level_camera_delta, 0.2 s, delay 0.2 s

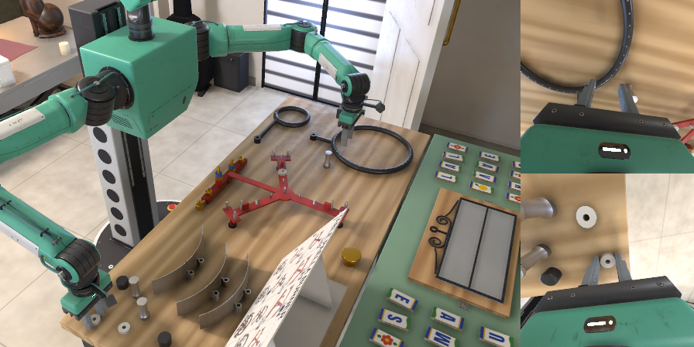R -370 994 682, -1 100 1, -47 0 -88, 30. L 326 915 1362, 0 100 0, -48 0 -88, 44. Base. Camera 1006, 2 62 78, 100 -3 0

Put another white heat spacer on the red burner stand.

R500494500500500500471 L500500500
